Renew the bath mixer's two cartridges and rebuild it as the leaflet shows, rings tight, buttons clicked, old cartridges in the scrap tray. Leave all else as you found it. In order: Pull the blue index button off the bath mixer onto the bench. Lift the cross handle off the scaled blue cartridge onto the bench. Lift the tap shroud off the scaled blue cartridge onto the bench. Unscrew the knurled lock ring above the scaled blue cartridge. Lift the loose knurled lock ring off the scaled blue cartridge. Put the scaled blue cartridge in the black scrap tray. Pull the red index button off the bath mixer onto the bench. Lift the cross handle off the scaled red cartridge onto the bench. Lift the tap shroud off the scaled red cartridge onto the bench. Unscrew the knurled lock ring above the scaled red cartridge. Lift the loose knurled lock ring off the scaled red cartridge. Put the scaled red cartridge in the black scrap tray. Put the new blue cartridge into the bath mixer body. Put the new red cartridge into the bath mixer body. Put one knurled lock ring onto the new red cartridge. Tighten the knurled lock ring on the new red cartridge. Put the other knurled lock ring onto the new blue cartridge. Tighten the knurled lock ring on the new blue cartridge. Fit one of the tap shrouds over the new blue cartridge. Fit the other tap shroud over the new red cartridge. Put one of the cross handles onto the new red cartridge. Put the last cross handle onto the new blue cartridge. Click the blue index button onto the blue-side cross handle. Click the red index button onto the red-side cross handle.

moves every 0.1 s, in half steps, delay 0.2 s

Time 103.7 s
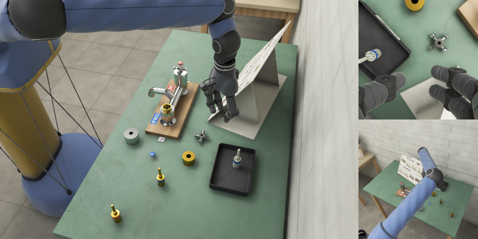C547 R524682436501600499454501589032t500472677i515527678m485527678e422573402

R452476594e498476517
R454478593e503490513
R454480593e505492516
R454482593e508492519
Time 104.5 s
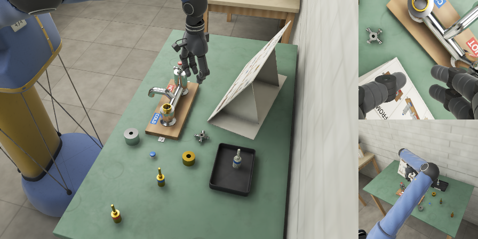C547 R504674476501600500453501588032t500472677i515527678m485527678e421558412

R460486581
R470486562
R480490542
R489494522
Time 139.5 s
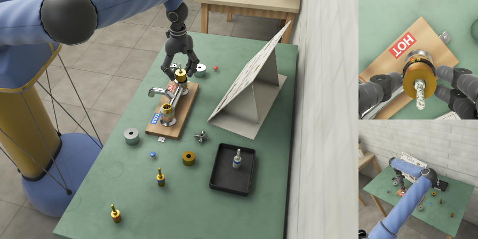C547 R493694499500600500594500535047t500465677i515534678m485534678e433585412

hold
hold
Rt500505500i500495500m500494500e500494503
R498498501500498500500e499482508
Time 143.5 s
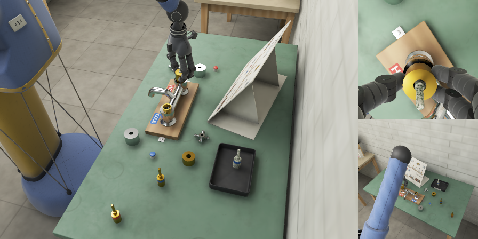C547 R492694499500600500557500418032t500472676i515527678m485526678e421537448

R501496504500510500500t500498500i500502500m500502500
R501498504500546500500t500497499i500503499m500503499
R501498504502584499500t500495500i500505500m500506500
R500498503502600499500t500495500m500505500
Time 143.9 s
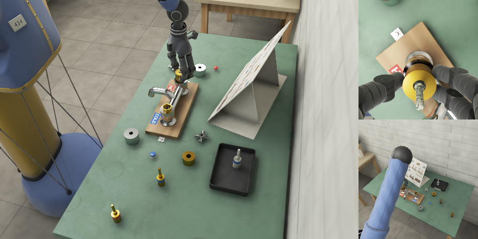C547 R493694499500600500543500410038t500469677i515529678m485530678e422539445

R498498501501602502500t500497500m500504500e515536465
R500498503501602502500m500501500
R501496504500602500500
R500498503498602501500m500499500
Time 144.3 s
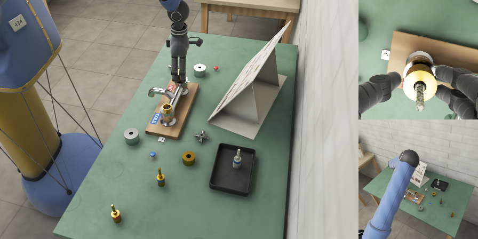C547 R493694499500600501467501406047t500464677i515533678m485535678e425546436

R500498500500600500500e513536474
R500500500500598500500
R498498501500596500500
R498498501500596500500e513538477
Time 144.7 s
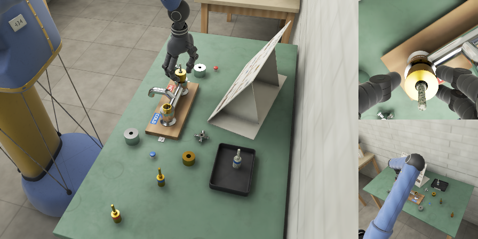C547 R494694499500600500410500456047t500464677i515533678m485535678e427554429

R500498500500598500500
R497498500501598502500e511538478
R497498500501596502500
R497498500498596501500
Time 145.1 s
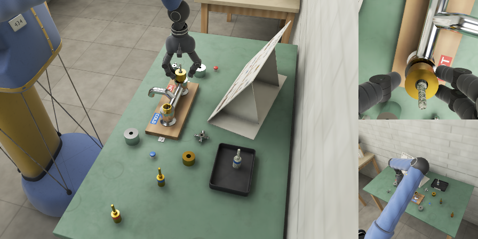C547 R494694499500600501404500529047t500464677i515533678m485534678e429562423

R497498500498598501500e509534485
R497498502500598500500
R497496502500598500500e508532484
R496498501500598500500
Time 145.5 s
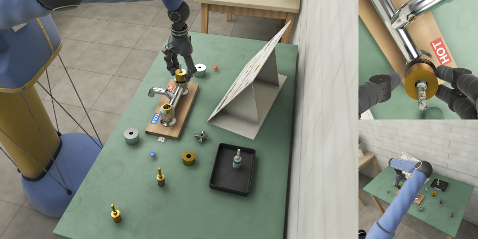C547 R494694498500600500450500587047t500464677i515533678m485534678e430569419

R497498502500596500500e507532487
R495500504501594502500
R495496504501592502500
R497498502500592500500e507528492
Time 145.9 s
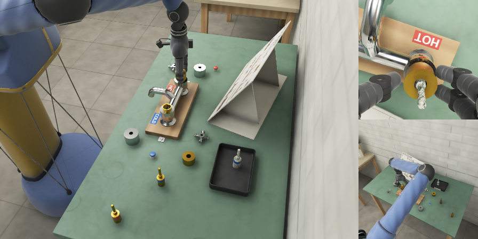C547 R493694498500600500522500598047t500464677i515533678m485534678e431575415

R497498502500594500500
R495498504500594500500e508530494
R495500504500592500500
R498498504500568500500
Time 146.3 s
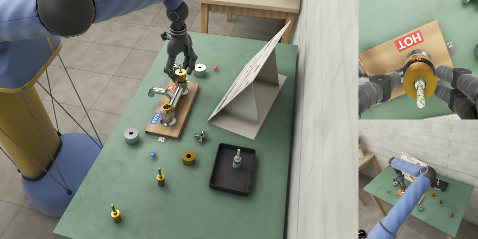C547 R493694499500600500581500559047t500464677i515533678m485534678e432581413

R498498504500530500500
hold
hold
Rt500501500i500499500m500499500e501496504
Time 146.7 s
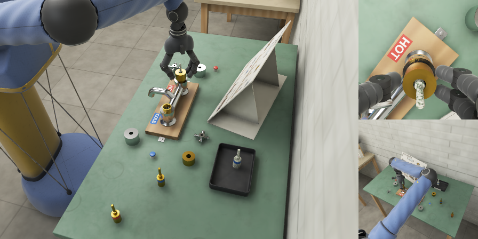C547 R493694499500600500595500531047t500464677i515533678m485534678e433584412

Rt500509500i500495500m500494500e499488506
R498496501500498500500t500510500e498484507
Rt500505500i500495500m500494500e498484507
R500496503500492500500t500499500i500499500m500494500e497480510
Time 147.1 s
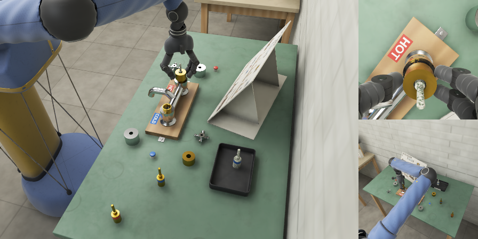C547 R492694499500600500595500532038t500470677i515530678m485530678e432581413

R500498503500458500500t500507498i500496499m500495499e497478510
R500498500500424500500t500518494i500488496m500489496
R500496500500410500500t500526490i500482494m500484494e495476509
R501496502500406500500t500528488i500480493m500481493
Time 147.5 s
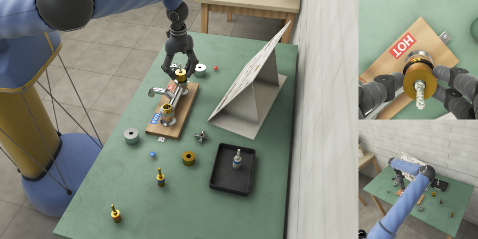C547 R493694498500600500581500559034t500471677i515528678m485527678e431576415

R501494502499408498500t500526489
R501494502499414498500t500527489i500480493m500480493e497478512
R500494503500416500500e499488508
R500494503500412500500
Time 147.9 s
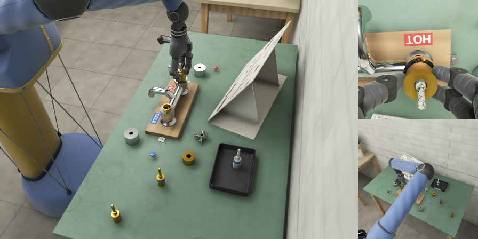C547 R493694498500600500524500597032t500473676i515528677m485527678e430570418

R501494502499406498500
R501494504499402498500
R501494504499402498500e497472522
R501494504499402498500
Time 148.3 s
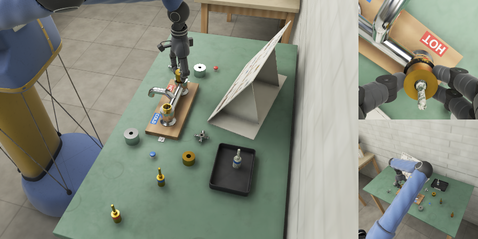C547 R493694498500600500454500589032t500473676i515528677m485527678e430566420

R501494504499402498500e494468525
R500494503499404498500
R500494503499404498500
R500494503499402498500e494468528
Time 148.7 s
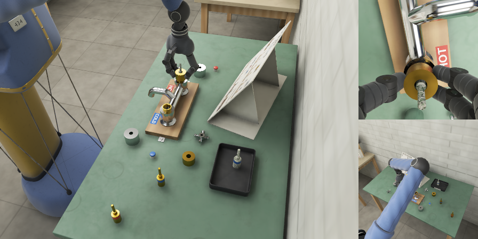C547 R494694499500600500406500534032t500473676i515528677m485527678e428559425

R500494503499402498500
R498494504499402498500
R498494504499400498500e492468532
R500494503499400498500
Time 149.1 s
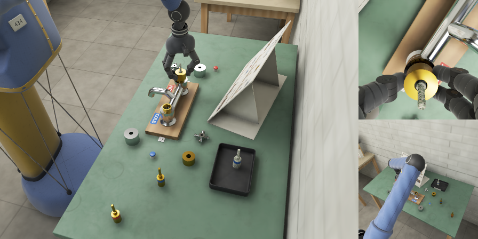C547 R494694499500600500408499460032t500473676i515528677m485527678e426552432

R500494503500398497500e490468536
R500494503502398499500
R500494503500398500500
R500494503499398498500e490470539
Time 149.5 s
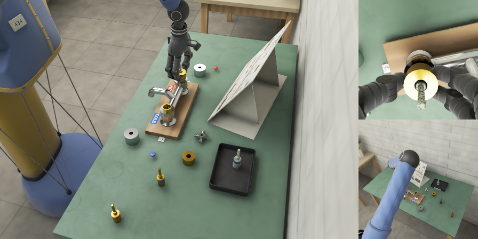C547 R493694500499600500463500407032t500474676i515529677m485528678e424544440

R500494503500398497500
R498496501502398499500e488472540
R498494501502416499500
R501490502499458498500e498498504
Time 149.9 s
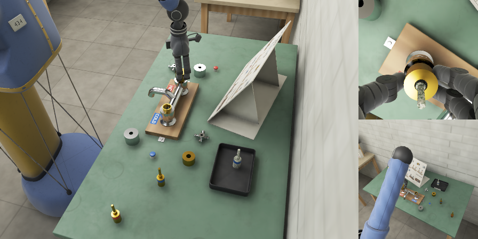C547 R492694499500600500540500408032t500473676i515528677m485528678e421536449

R502490503e504510486
R498496501500500500500e505508491
hold
hold
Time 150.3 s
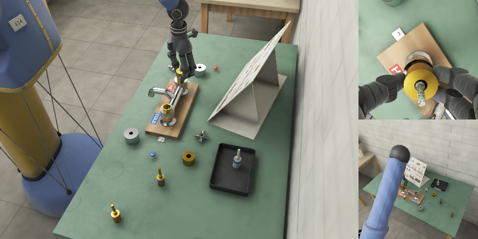C547 R493693499500600500556500417032t500473676i515528677m485527678e420536449

hold
hold
hold
R498480501500506500500e501508479
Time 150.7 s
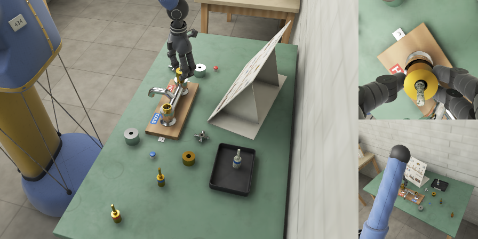C547 R493693499500600500556500417032t500473676i515528677m485527678e420536449

R497458502500516500500e498514453
R498434501500544500500e500530423
R498418501500572500500e506552405
R498416501501580502500e506546424
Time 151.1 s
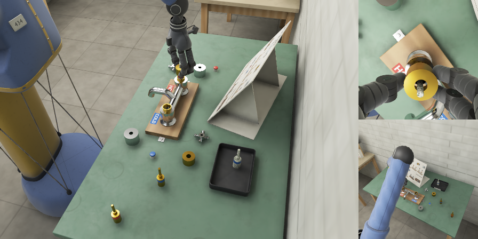C547 R493685500501600500542500409032t500474676i515528677m485527678e419538439

R500426510500576503500e502520468
R504460537498572501500e517516512
R507496563498572501500e536530533
R513524577498578501500e551550541
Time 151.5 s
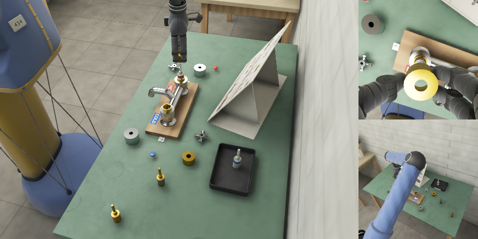C547 R493670502501600501485501401032t500474676i515528677m485527678e420544429

R514540581500586500500e556562545
R512546580500590500500e553566544
R510546577500588500500e550564547
R509546575500584500500e544554552
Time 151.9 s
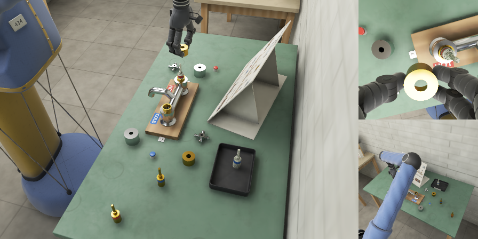C547 R497678519500600500428500431032t500474676i515528677m485527678e431555439

R509544572502580499500e540554550
R509546569502582499500e539564546
R509552572500588500500e541576549
R511558575500592500500e541582554
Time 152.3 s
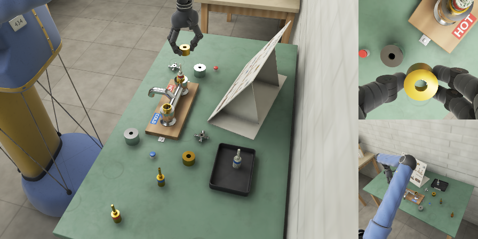C547 R499689535500600500401500487032t500474676i515528677m485527678e440568450

R511560575502594499500e538584557
R510562571499592498500
R508562568499588498500
R505560552502578499500e521566545
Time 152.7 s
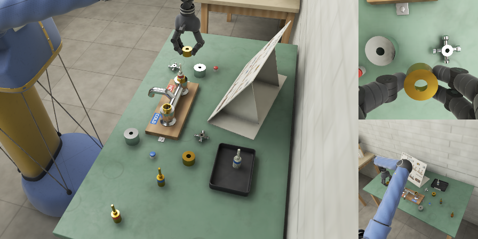C547 R502703551499600500417500555032t500474676i515528677m485527678e448585462

R502552529502560499500e509532531
R499540508500538497500e505520516
R498528501500518497500
R497516500
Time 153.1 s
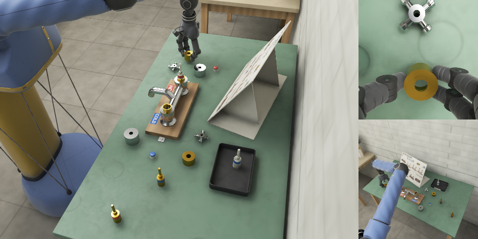C547 R503715558500600500451500587032t500474676i515528677m485527678e451594470

R498506501
hold
hold
R498498501500498500500t500521492i500483495m500483494
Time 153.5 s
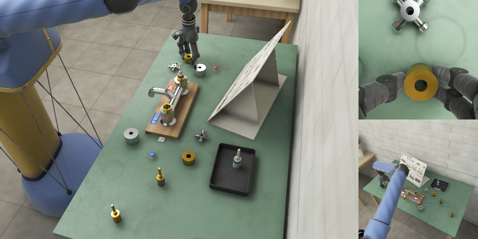C547 R503718558500600500453500588032t500473676i515528677m485527678e451596469

Rt500508498i500493499m500493499
Rt500499500i500501500m500501500
R498496501500498500500t500498500i500502500m500502500
R498482501t500497500i500503500m500503500
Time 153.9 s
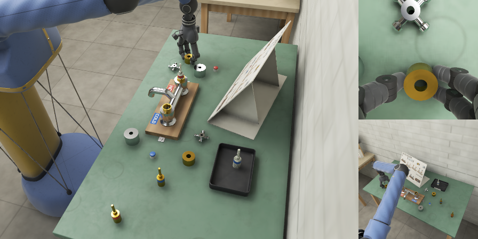C547 R503718558500600500452500588034t500472676i515529678m485528678e451596469

R497464500t500497500i500504500m500504500
R496446498t500494500i500505500m500504500
R497436492i500503500e487444503
R494430474i500501500e480424491
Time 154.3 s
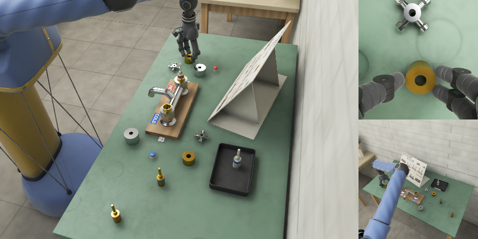C547 R503711558500600501451500587043t500467676i515534678m485533678e450592468

R489430455i500499500e480436465
R489432438e481452444
R490436429
R487438423
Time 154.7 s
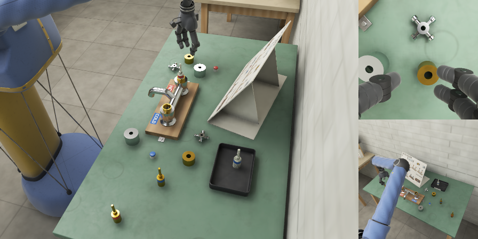C547 R502696548501600500451500587048t500464676i515535678m485534678e445577460

R485438423498502501500
R485444423e469458438
R486448419e459438448
R486454414e456444445
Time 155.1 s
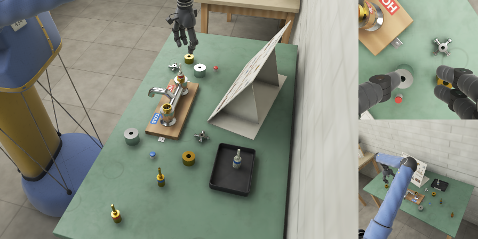C547 R499683531501600500452500588047t500464676i515534678m485534678e439567444

R484462413e462466436
R483482408e468488431
R485500410e474500432
R488532430e488522443
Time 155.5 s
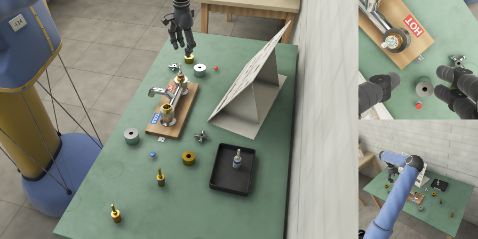C547 R495676511500600500452500588047t500464676i515534678m485534678e429558429

R493558452e503536462
R496568475e512540480
R495556494e517540492
R496542501e516546488
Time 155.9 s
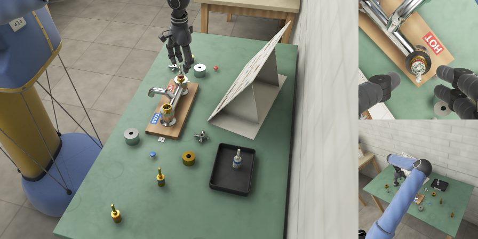C547 R494687499500600501452499588047t500464676i515534678m485534678e428564419

R497528502
R498514501
hold
hold
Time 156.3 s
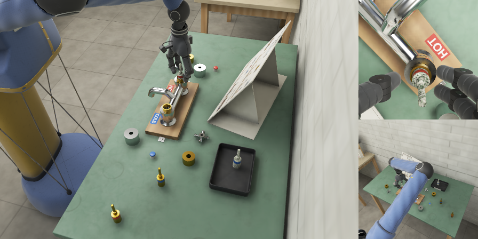C547 R494694498500600500452500588047t500464676i515534678m485534678e430570418

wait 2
Rt500508500i500492500m500491500
Rt500512500i500488500m500488500
Rt500512500i500488500m500487500
Rt500511500i500489500m500493500
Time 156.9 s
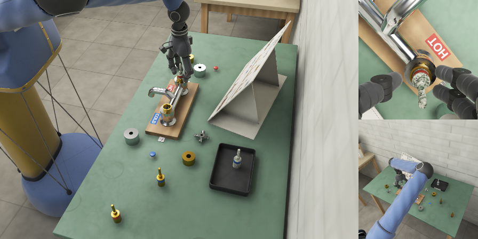C547 R494694498500600500452500588034t500471677i515528678m485527678e430570418

Rt500506498i500495499m500494498
Rt500502500i500498500m500496500
Rt500505499i500496499m500496499
Rt500512496i500490497m500492497
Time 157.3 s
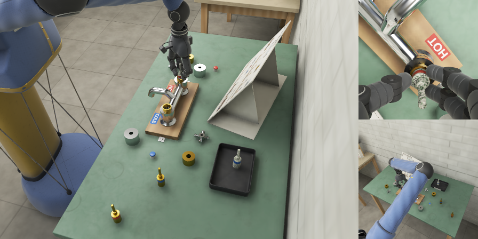C547 R494694498500600500452500588017t500480676i515520678m485519678e430570418

Rt500518492i500485494m500487494
Rt500515493m500488495
R498494501i500484494m500488496
R498492501t500514494
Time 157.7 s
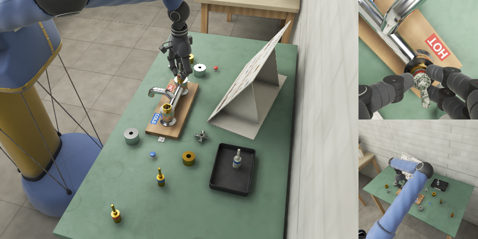C547 R494694498500600500452500588012t500483675i515520678m485517677e430570418

R500480503t500515494i500484494m500488496
R500466503
R500454497
R503450488
